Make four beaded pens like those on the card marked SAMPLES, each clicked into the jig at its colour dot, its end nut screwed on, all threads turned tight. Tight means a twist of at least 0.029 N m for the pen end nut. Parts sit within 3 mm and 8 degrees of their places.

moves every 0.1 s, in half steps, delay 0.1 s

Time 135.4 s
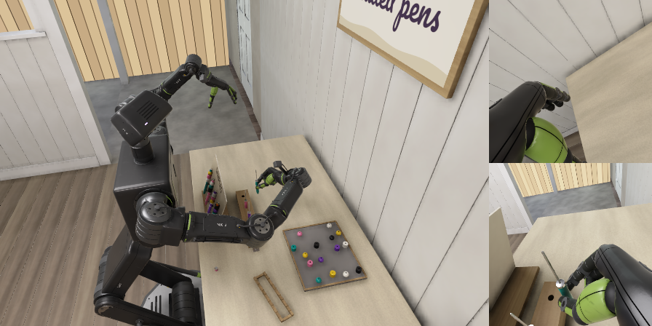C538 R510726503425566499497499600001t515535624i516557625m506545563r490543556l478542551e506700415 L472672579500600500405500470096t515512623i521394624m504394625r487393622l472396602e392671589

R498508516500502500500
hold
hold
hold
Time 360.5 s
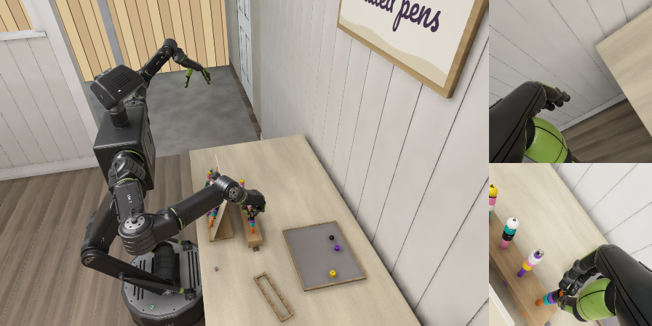C538 R502718454501600500580499560005t515536625i524556626m506556627r490540566l479539560e426668389 L436671635500600500404500471096t515512623i521394624m504394625r487393622l472396602e357671647

Rt501511496i499496498m500496497r500500497l500500497
Rl501500497
R500498500500510500500i499495498m500495497r500500497
R500500500500536500500t500506498i499496499m500495498r500500497l501501497
R498502500500562500500r500500497
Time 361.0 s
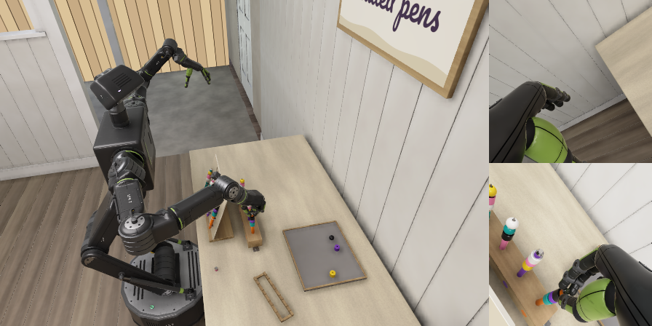C538 R502718454500600500582500558004t516538624i524556626m506556626r490540563l479539557e426668389 L436671635500600500404500471096t515512623i521394624m504394625r487393622l472396602e357671647

R498502500498578500500t500507498r500500497
R498500502498588500500t500509497r500501497l500501498
R500500502500596500500t501510497i499495498
R500502502500604500500r500501498l500501498
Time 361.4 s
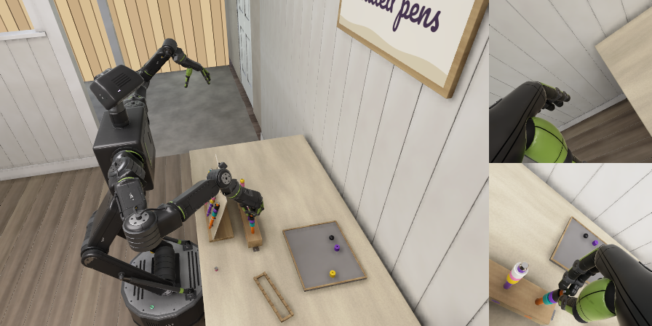C538 R502718454500600500600500507004t515537625i524556626m507555626r490540560l479540554e431666391 L436671635500600500404500471096t515512623i521394624m504394625r487393622l472396602e357671647

R500502502498606500500r499501498
R502500502498606500500m499495498l500501498
R502500502498606500500r500501498e577472576
R500502500498608500500
